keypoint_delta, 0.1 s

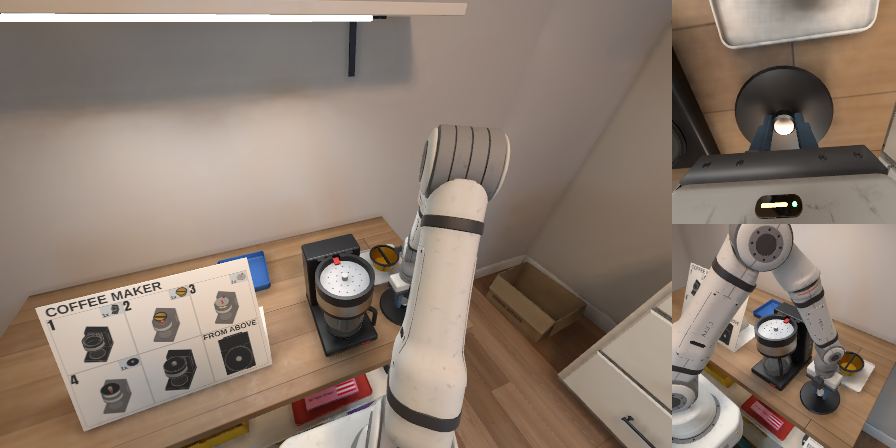R 214 702 498, 0 100 0, 95 0 31, 31. Base. Camera 731, 0 62 79, 100 0 0

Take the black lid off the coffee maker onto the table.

R500500500487500496513501504 B500500500
